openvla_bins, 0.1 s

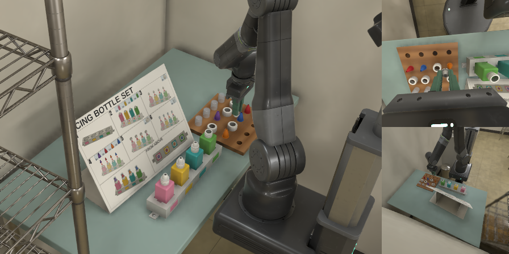R 156 -58 1772, -6 75 66, -52 54 -66, 15. Base. Camera 1242, 6 -75 -65

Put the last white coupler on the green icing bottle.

116 133 115 128 128 128 0 128 128 128
